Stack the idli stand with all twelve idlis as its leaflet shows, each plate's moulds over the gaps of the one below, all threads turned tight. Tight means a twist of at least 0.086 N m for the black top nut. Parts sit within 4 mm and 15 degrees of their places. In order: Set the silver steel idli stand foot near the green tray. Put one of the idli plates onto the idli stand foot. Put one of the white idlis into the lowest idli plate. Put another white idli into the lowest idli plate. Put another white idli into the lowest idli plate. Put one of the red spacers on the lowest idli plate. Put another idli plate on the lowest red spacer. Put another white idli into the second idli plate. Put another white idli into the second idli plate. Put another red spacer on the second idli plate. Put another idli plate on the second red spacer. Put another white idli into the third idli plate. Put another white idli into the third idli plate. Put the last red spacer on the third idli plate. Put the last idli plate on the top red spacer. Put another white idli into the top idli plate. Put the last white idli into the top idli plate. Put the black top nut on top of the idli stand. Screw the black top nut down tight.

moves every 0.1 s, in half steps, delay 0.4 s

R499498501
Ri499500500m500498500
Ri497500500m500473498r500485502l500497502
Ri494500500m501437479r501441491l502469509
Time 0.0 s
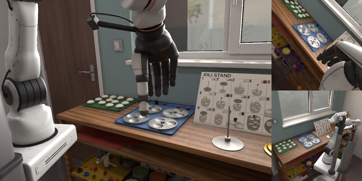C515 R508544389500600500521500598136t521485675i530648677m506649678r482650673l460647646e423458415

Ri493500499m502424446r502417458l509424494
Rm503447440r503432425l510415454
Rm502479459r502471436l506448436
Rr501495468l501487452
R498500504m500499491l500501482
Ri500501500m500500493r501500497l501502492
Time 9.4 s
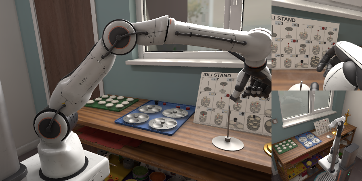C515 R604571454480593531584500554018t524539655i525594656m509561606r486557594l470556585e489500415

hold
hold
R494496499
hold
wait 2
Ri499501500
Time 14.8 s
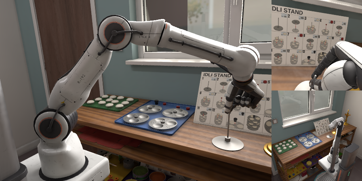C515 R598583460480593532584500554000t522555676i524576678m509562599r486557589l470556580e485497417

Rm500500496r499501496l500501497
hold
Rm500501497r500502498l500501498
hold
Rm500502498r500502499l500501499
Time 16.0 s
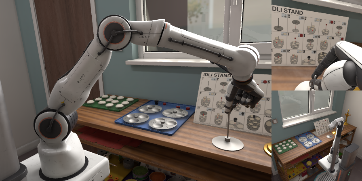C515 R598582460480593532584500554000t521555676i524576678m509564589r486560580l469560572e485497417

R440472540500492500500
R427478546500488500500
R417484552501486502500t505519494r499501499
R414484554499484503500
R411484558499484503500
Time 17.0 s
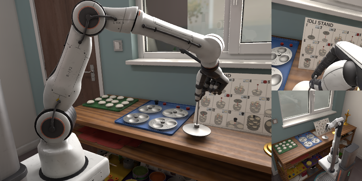C515 R571573478475593528575500566000t521555677i524576678m509564589r485561579l469560572e466485421

R411486558501484502500
R413486557501484502500
R413486557501484502500
R413486557501486502500
R411486558501486502500
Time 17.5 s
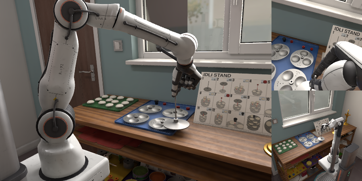C515 R544570496472593524564500577000t521555677i524576678m509564589r485561579l469560572e452480423

R411486558501484502500
R413488557501484502500
R413492557501484502500
R413492557501486502500
R413494557501486502500
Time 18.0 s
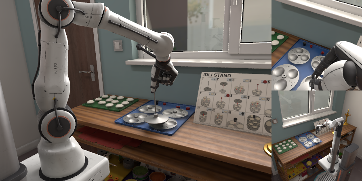C515 R522569510469593520553500585000t521555677i524576678m509564589r485561579l469560572e440478422

R413496557503486501500
R412498560503484501500
R413498557501486502500
R416500558501486502500
R411502558504486502500
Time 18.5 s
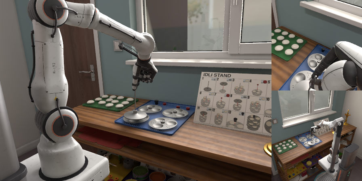C515 R495568527466593514539501592000t521555677i524576678m509564589r485561579l469560572e435478421

R412506560504486502500
R415508556503486501500
R419508555503486501500
R428508550503488501500t505519493i503482493
R435508543501490502500
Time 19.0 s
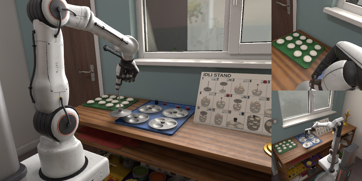C515 R471570544464593509526501597000t521555677i524576678m509564589r485561579l469560572e434478423

R447504536504492502500
R457504529504492502500
R476512518
R493520507
R500522500
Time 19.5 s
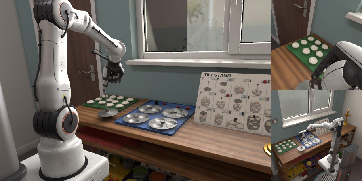C515 R450574557463593504514501599000t522555676i524576679m509564589r485561579l469560572e436479431

R503514498
R502508496
R501506497
R501506497
R501506497
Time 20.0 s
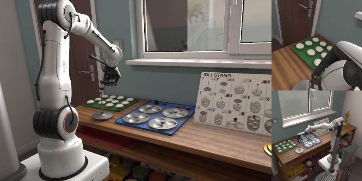C515 R445579561463593504511500599000t522555677i524576679m509564589r485561579l469560572e437480436

R500508496
R498510497
hold
hold
R495512496t505516494i502484494
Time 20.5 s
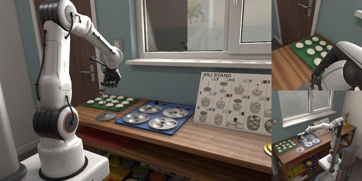C515 R446582561463593505511500599000t522556676i524576679m509564589r485561579l469560572e437480437

Rt502507498i501493498
Rt500499500i500501500
Rt500499500
Rt500497500i499505500m500499502r500499501l500499501
Rt499491500i498510500m500498507r500498506l501497504
Rt499486500i497515500m500499505r500498505l502496506
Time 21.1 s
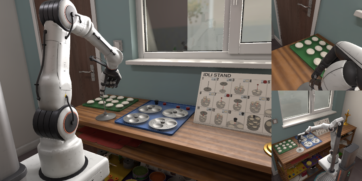C515 R446582561463593505511499599000t522555676i524576678m509564589r485561579l469560572e437480437

Rt500483501i498517500m500499509r500498509l501499506
Rm500500506l501499504
Rt500494500m500501506r500499506
Rm500500503l500500502
Rm499500503r500500503l500500502
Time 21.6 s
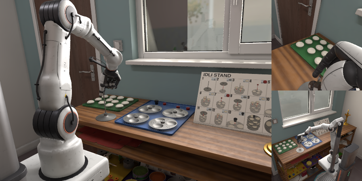C515 R445583561463593504511500599006t521547676i523585678m509563594r486559584l469556576e437480437

Rm499500503l501500502
R499488498m500500503l501500503
R501472497
R512454497l500500502
R526440496
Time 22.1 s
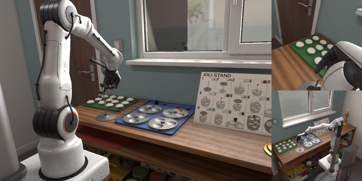C515 R445584561463593504511500599023t521536676i522598678m509562603r486557593l469556582e437480437

R532450494
R530470495
R520488497
hold
hold
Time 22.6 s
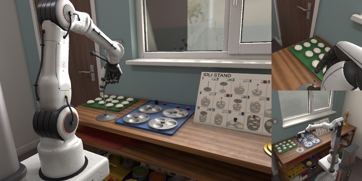C515 R449573561463593505511499599023t521535676i522598678m509562605r486557594l469556585e437479435

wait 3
R501498497
R502498496
hold
R502498496
hold
hold
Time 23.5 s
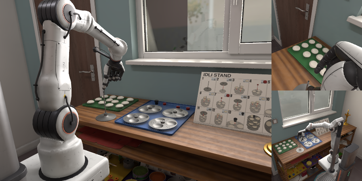C515 R452571560463593504511500599023t521535676i522598678m509562605r486557594l469556585e437480434

Ri499501500
Rt500491502i499511502
Rt500474503i499526502
Rt501464501i500542499
Rt501464498i501533497
Rt500474496i501522496
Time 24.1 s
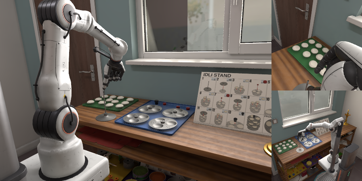C515 R453571560463593504511500599024t521535676i521599678m509562605r486557594l469556585e437479434

Rt499486497
hold
hold
hold
R504500495500498500500t500503501i500490502
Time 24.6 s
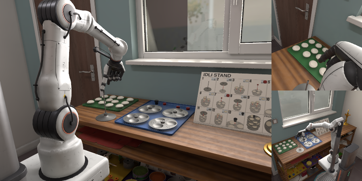C515 R452571560463593504511500599095t522488676i522646677m509562605r486557594l469556585e437479434

R510504494500496500500t500509501i500484502
R519508488500494500500t500511501i500484501
R527512483500492500500t501512500i500489500
R538516478500490500500t500511500i500489500
R543520475500486500500t500512500i500489500
R547522473498486501500t500512500i500489500
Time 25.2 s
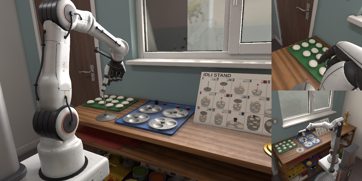C515 R453572560463593504509500600090t521489676i522638678m509562605r486557594l469556585e438480435

R549522472498486501500t500511500i500489495
R549524472500484500500t500511500i500488488
R547522473500484500500t500510497i501488480
R547522473498486501500t500509492i502490484
R547522473498486501500t501510484i502491492
